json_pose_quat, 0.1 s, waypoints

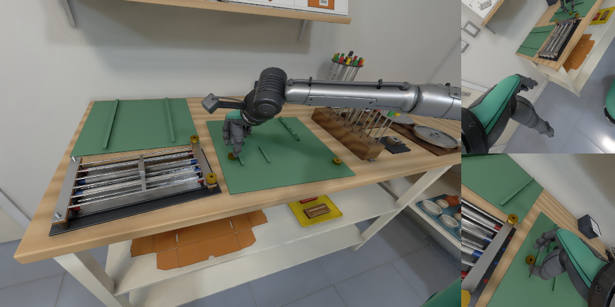R 580 -226 868, -1 0 -100, 100 -9 -1, 36, tips 15 22 125, 24 72 125, 7 72 126, -10 40 66, -22 39 60. L 305 386 1011, 0 1 -100, -86 50 1, 96, tips 15 12 123, 21 -106 124, 4 -106 125, -13 -107 122, -28 -104 102. Base. Head -22 25. Camera 203 -35 1186, 69 -35 -63, -37 -92 10
{"right": {"position": [0.580, -0.226, 0.868], "rotation": [0.002, -0.737, -0.675, 0.003], "gripper": 0.036, "thumb": [0.015, 0.022, 0.125], "index": [0.024, 0.072, 0.125], "middle": [0.007, 0.072, 0.126], "ring": [-0.010, 0.040, 0.066], "little": [-0.022, 0.039, 0.060]}, "left": {"position": [0.305, 0.386, 1.011], "rotation": [0.000, -0.498, 0.867, 0.004], "gripper": 0.096, "thumb": [0.015, 0.012, 0.123], "index": [0.021, -0.106, 0.124], "middle": [0.004, -0.106, 0.125], "ring": [-0.013, -0.107, 0.122], "little": [-0.028, -0.104, 0.102]}, "base": [0.000, 0.000, 0.000], "head": [-0.392, 0.436]}

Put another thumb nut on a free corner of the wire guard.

{"right": {"position": [0.581, -0.226, 0.868], "rotation": [0.000, -0.737, -0.676, 0.002], "thumb": [0.015, 0.021, 0.125], "ring": [-0.010, 0.041, 0.066], "little": [-0.021, 0.040, 0.059]}, "left": {"position": [0.305, 0.387, 1.010], "rotation": [0.003, -0.498, 0.867, 0.003]}, "base": [0.000, 0.000, -0.001], "head": [-0.389, 0.435]}
